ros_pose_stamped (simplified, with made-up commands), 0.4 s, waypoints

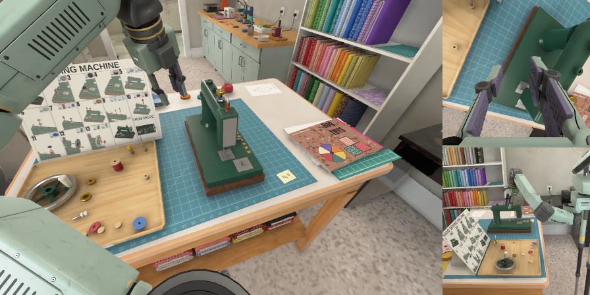R 688 -32 265, 29 -14 -95, 48 -84 27, 38. Base. Head -17 43. Camera 235 -24 481, 70 -22 -68, -30 -96 0
pose: {position: {x: 0.6881, y: -0.0316, z: 0.2651}, orientation: {x: 0.950, y: 0.265, z: 0.122, w: 0.109}}
gripper: {position: 0.0380}
base: {forward: 0.0000, left: 0.0000, turn_left: 0.000}
head: {pan: -0.300, tilt: 0.752}

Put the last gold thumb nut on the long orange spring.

pose: {position: {x: 0.6864, y: 0.1022, z: 0.2056}, orientation: {x: 0.895, y: 0.416, z: 0.099, w: 0.130}}
base: {forward: -0.0002, left: 0.0000, turn_left: 0.000}
